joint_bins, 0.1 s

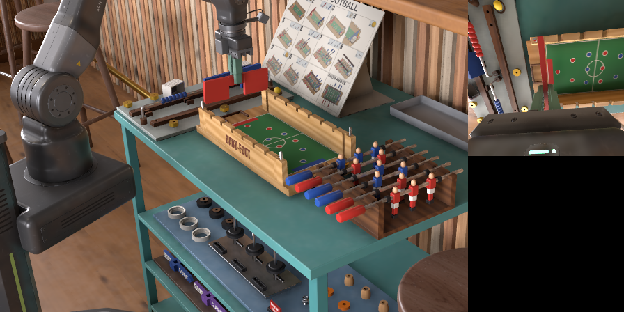R joints 4 42 84 0 55 15, 569 -102 145, 0 0 -100, -33 -94 0, 8. Torso joints 423. Base. Camera -849 -1341 897, 66 59 -46, 64 -77 -7

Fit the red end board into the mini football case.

127 127 131 126 122 129 0 128 128 128 128
